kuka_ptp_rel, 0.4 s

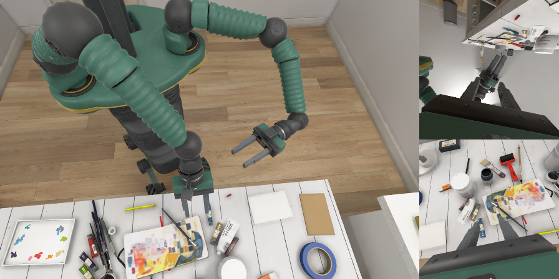R joints -22 45 5 95 128 -29 88, 601 -35 882, 44 -16 -89, -34 -94 0, 50. L joints 56 88 51 73 25 78 -135, 534 165 946, 7 -100 1, 99 8 12, 48. Torso joints 636. Base. Camera 697 -71 1590, -37 25 -89, 50 87 3

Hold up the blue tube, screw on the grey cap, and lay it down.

R: PTP_REL {A1 0.35, A2 -0.85, A3 0.16, A4 0.68, A5 0.14, A6 -0.06, A7 -0.36}
L: PTP_REL {A1 0.07, A2 -0.05, A3 0.01, A4 0.14, A5 0.00, A6 -0.05, A7 -0.04}
